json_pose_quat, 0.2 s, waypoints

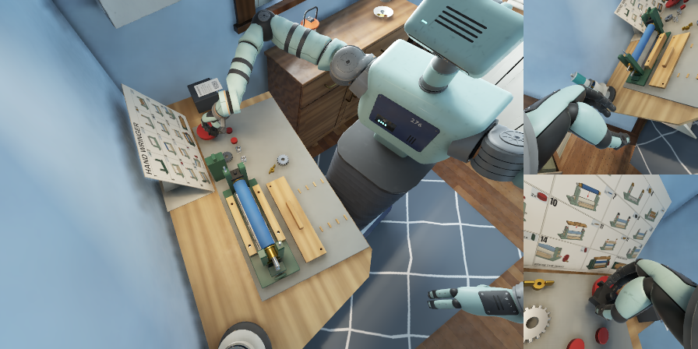R 474 -501 113, 0 -1 -100, 44 -90 0, 27, tips 10 19 104, 19 58 105, 4 60 105. L 450 311 316, 0 0 -100, -76 65 0, 41, tips 13 -12 105, 18 -66 106, 3 -65 105. Base. Camera 698 88 875, -27 -37 -89, -74 67 -6
{"right": {"position": [0.474, -0.501, 0.113], "rotation": [0.003, 0.974, 0.225, -0.001], "gripper": 0.027, "thumb": [0.010, 0.019, 0.104], "index": [0.019, 0.058, 0.105], "middle": [0.004, 0.060, 0.105]}, "left": {"position": [0.450, 0.311, 0.316], "rotation": [0.002, -0.419, 0.908, -0.001], "gripper": 0.041, "thumb": [0.013, -0.012, 0.105], "index": [0.018, -0.066, 0.106], "middle": [0.003, -0.065, 0.105]}, "base": [0.000, 0.000, 0.000]}

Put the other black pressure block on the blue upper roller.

{"right": {"position": [0.484, -0.472, 0.136], "rotation": [0.002, 0.956, 0.293, -0.001], "gripper": 0.013, "thumb": [0.014, 0.047, 0.094], "index": [0.018, 0.041, 0.099], "middle": [0.004, 0.049, 0.102]}, "left": {"position": [0.451, 0.311, 0.316]}}
